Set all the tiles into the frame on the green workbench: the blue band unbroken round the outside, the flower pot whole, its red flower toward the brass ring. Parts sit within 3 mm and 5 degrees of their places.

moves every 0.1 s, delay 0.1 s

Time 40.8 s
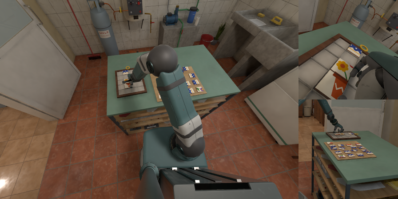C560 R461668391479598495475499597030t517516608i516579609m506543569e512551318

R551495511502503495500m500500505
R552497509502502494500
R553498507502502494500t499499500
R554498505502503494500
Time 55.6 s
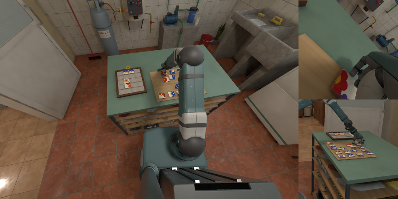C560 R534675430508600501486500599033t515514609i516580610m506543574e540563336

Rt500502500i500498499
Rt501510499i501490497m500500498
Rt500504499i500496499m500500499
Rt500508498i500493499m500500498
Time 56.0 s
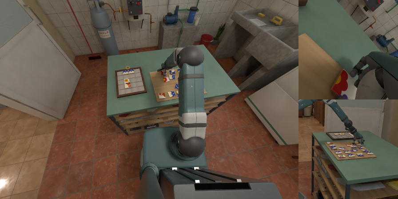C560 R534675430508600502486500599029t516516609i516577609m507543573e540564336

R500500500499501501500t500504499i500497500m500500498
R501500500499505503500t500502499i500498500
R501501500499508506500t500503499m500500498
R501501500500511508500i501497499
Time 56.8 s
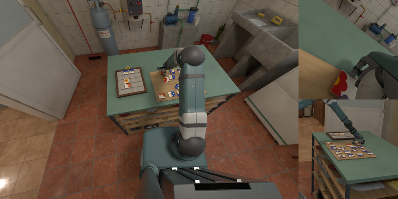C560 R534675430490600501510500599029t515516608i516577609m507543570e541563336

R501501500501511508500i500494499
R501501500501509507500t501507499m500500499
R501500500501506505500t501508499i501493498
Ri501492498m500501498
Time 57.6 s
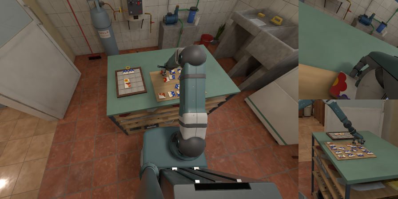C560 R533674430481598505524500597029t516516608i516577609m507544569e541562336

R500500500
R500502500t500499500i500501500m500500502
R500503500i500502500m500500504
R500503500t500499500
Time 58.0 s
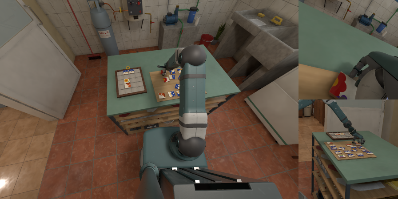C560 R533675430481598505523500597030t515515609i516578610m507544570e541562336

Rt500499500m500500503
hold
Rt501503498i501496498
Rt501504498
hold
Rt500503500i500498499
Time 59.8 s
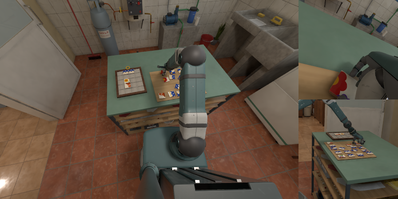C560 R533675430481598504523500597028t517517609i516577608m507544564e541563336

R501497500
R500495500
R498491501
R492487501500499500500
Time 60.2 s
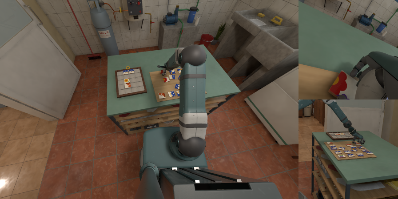C560 R533674430481598505523500597028t517517609i516577608m507545563e541562335

R478486501500496500500
R463489501500493500500
R452493501500491499500
R447495500500490500500
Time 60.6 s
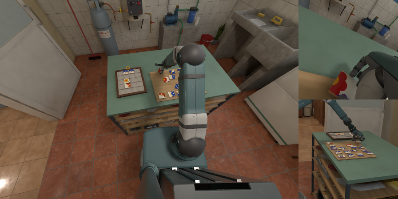C560 R523669431481598503517500599028t518517609i516577608m507545563e536560334

R444496497500490500500
R443498495500490500500
R443499493500490500500t499523490
R443499492500490500500
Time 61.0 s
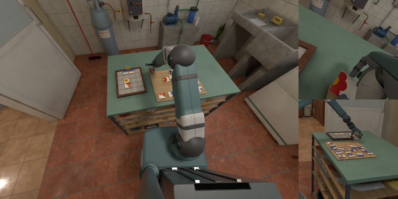C560 R503668430481598501504500600028t518517609i516577608m507545563e529561333

R443500489500490500500
R444501487500491500500
R446502486500491500500
R449502485500491500500
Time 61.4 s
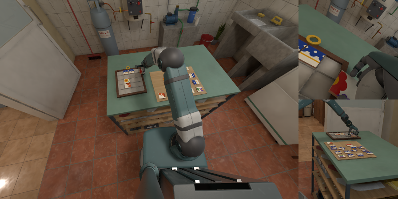C560 R480668425482598498490500599028t517518609i516578608m507545563e519563332

R456503486500492500500
R465504488500494500500
R477504491500496500500
R487504494
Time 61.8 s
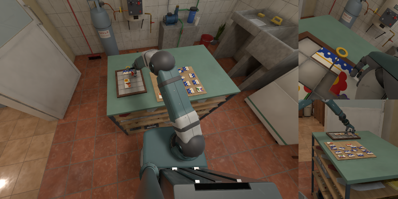C560 R461669419483598496478500598028t517518609i516578608m507545563e511566330

R493502497501499501500
hold
hold
hold
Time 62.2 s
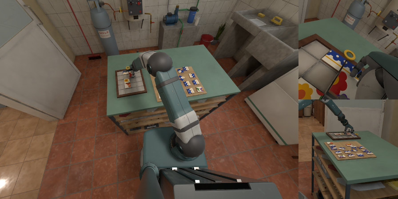C560 R458670418482598496477500597028t517518609i516578608m507545563e510566330

R501502501500499499500
R501505502500498498500
R500508502
R500508501
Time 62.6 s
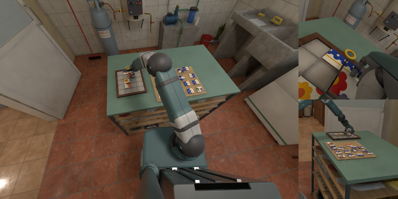C560 R459672419484599496475500597028t517518609i516578608m507545563e510568331

R500506500
R501503500
hold
R500501500t498523490i504477490
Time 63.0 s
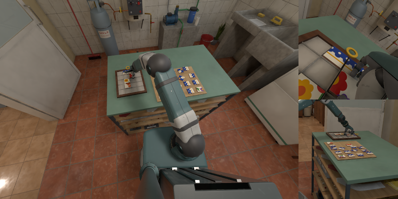C560 R458674419484599496475500597028t517518609i516578608m507545563e509569332

hold
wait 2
Rt499512496i502487496
Rt501500500i500499500
R500499500t500500499
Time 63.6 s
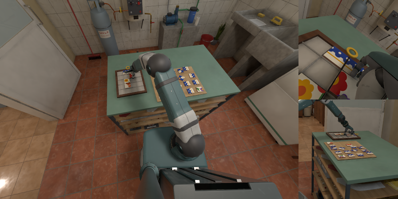C560 R459674419484599496475500597028t517518609i516578608m507545563e509569332

R500498500t500501500
R503494500
R507489500500501500500
R518487501500502500500
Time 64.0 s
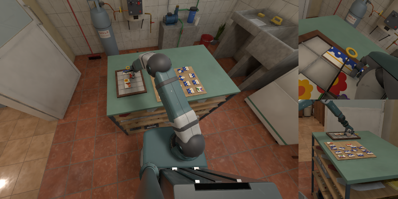C560 R459672419484599496475500597029t517517609i516578608m507545563e510567331

R533489501500504500500
R545491501500506499500
R552493499500507499500
R555495498500508499500t499502499
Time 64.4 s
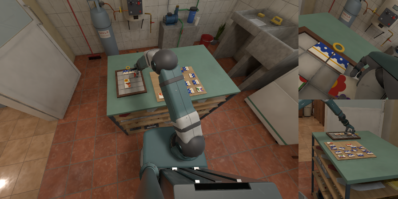C560 R473668419484599497482500598029t517517609i516578608m507545563e518560329

R557497496500508499500
R557498494500508499500i500499499
R557498492500508499500
R556498490500508499500
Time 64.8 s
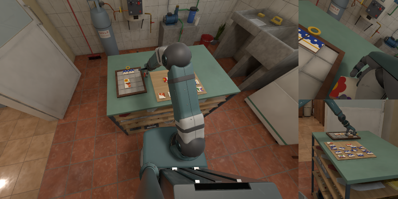C560 R496667417485599500493499600029t516518608i516578608m507545563e527554327

R556499487499508499500
R556500485499509499500
R555500483500509499500
R554501481500508499500
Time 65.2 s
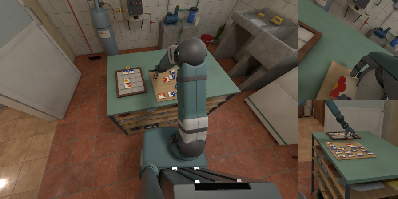C560 R519667412486599501506500600029t516518608i516578608m507545563e537549324

R553501479500508499500t500502499i500498499
R552502476499509499500
R551503474499509499500i501497500
R550503473499509499500
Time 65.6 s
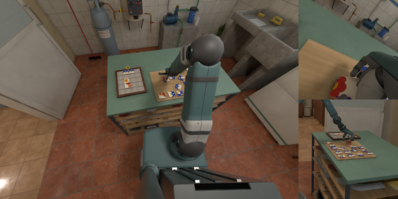C560 R537667404487599503517500599029t516517608i516578608m507545563e543546320

R547504471499509499500t501502500
R541505472500508499500
R534506475500507499500t501501500
R525506482499505499500t500501500
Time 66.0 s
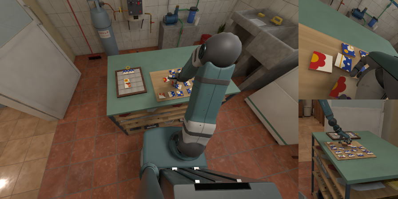C560 R557669392489599504531500595029t517517608i517578608m507545563e551542315

R516506489499503499500i500497499
R509505494
Rt500500499i499501501m500499503
Rt499498500i499504502m500500506
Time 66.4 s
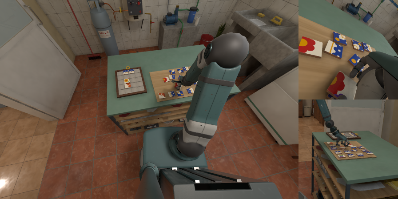C560 R563671387490599504534500594027t517518608i517575607m507545563e553542315

R500500500t499497501m500500506
Rt499497501m500500506
R500498500i500501500m500499505
R500493499m500499504
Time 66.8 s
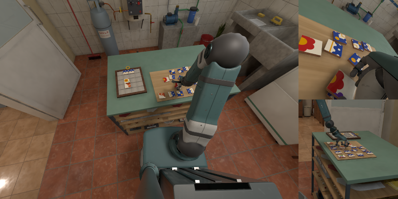C560 R563671387490599504534500594031t516515609i516579609m507544570e553542315

R502485495
R504477490500500499500
R506471481499499498500
R509467472499499497500m500500501
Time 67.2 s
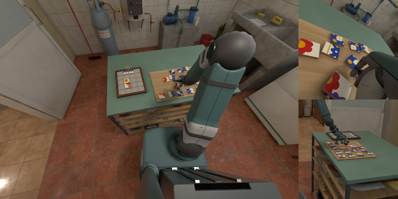C560 R564664384491600504534500594031t516515609i516579609m507543574e552537306

R510467465498499496500
R510470462498498496500
R508476465498498496500
R507482470498499497500
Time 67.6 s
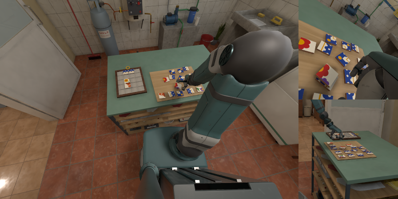C560 R568651370497600502532499595031t516515609i516579609m507543574e549529287

R505488477498499498500
R504492485499499498500
R502496492
hold
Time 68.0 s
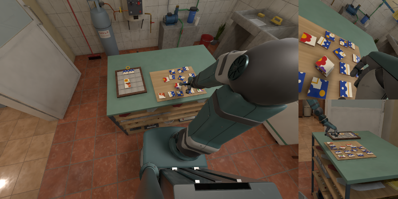C560 R570646362500600500531500595031t516515609i516579609m507543574e547527279

R501500500
hold
hold
hold
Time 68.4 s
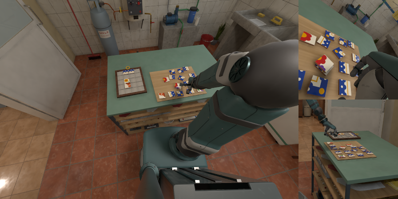C560 R570646361500600500531500595031t516515609i516579609m507543574e547527279

R501497502500499499500
R502496505500498498500
R504499511500495496500
R506505517499492494500
R509511524499489492500
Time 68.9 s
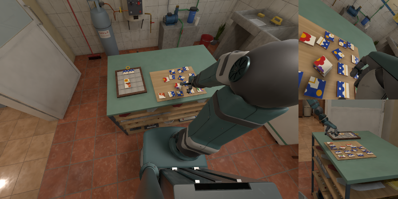C560 R571646364503600500527499596031t516515609i516579609m507543574e548527280

R510516528500487490500
R511519530500486489500
R512521530500486489500
R512523530500487489500
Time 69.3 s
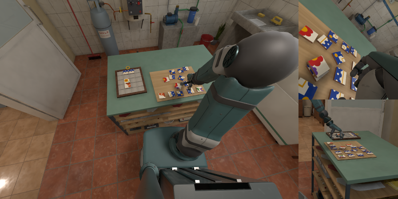C560 R576652376518598501507498600031t516515609i516579609m507543574e553532297

R511525530500487488500
R511525529500487488500
R510525527500488489500
R509523523500490491500
